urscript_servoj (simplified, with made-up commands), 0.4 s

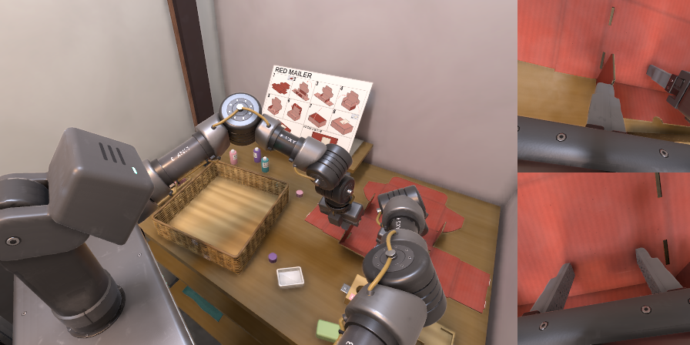R joints 94 -7 -122 36 -59 20 -54, 724 -62 17, 25 7 -97, 28 -96 0, 79. L joints 109 5 -117 84 -62 1 6, 638 67 93, 36 -1 -93, 27 -95 12, 0. Torso joints 665. Base. Camera 132 -267 751, 42 66 -62, 82 -57 -5
right: servoj([1.6392, -0.1274, -2.1344, 0.6359, -1.0292, 0.3535, -0.9389])
right: rq_move(71)
left: servoj([1.9042, 0.0912, -2.0453, 1.4594, -1.0787, 0.0252, 0.1121])
left: rq_move(255)
set_torso([0.665])
set_base([0.000, 0.000, 0.0000])

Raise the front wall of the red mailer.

right: servoj([1.6079, -0.1581, -2.1718, 0.5696, -1.0188, 0.3924, -0.9544])
right: rq_move(70)
left: servoj([1.8675, 0.0595, -2.1205, 1.2683, -1.0061, 0.0636, -0.0106])
left: rq_move(252)
set_torso([0.664])
set_base([0.000, 0.000, 0.0005])
